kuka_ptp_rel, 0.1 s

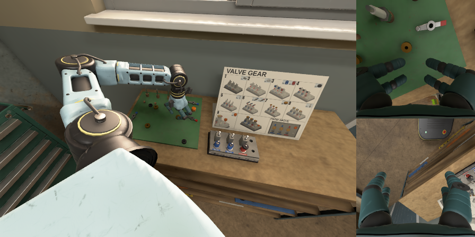R joints -5 135 22 118 -44 80 125, 376 -262 305, 0 0 -100, 0 100 0, 112, tips 19 -66 131, 19 66 131, -19 66 131, -19 -66 131. L joints 73 91 -85 118 -95 79 -56, 371 395 73, 0 -1 -100, 11 -99 1, 33, tips 19 24 109, 19 -25 109, -19 -24 109, -19 24 109. Torso joints 690. Base. Head 51 50. Camera 101 61 566, 40 50 -77, 78 -63 0

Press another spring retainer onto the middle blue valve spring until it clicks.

R: PTP_REL {A1 -0.01, A2 0.02, A3 0.02, A4 -0.05, A5 0.02, A6 0.03, A7 -0.02}
L: PTP_REL {A1 -0.81, A2 2.05, A3 -0.71, A4 -3.15, A5 1.05, A6 -1.77, A7 -8.13}
L: GRIP(32.4)
